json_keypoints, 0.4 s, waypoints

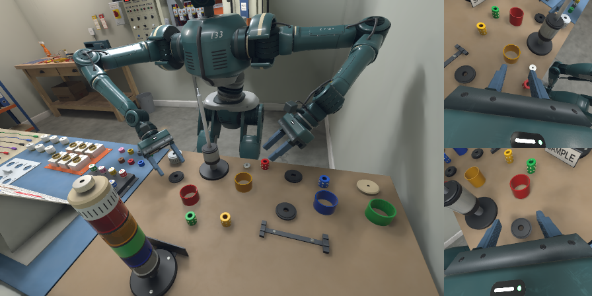R 467 -15 62, 31 68 -66, 90 -43 -1, 74. L 373 303 108, 37 -65 -67, -87 -49 0, 46. Base. Camera 856 391 500, -71 -37 -60, -37 92 -13
{"right": {"points": [429.4, -96.8, 141.4, 424.2, 4.9, 62.4, 509.2, -35.4, 61.0]}, "left": {"points": [328.8, 380.6, 188.1, 344.0, 286.5, 108.1, 401.3, 318.6, 108.2]}, "base": [0.0, 0.0, 0.000]}

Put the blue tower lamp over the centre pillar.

{"right": {"points": [429.6, -96.7, 141.6, 424.5, 5.0, 62.6, 509.4, -35.3, 61.2]}, "left": {"points": [312.8, 527.3, 146.3, 344.7, 438.1, 65.7, 395.1, 480.2, 65.8]}, "base": [-0.2, 0.0, 0.000]}
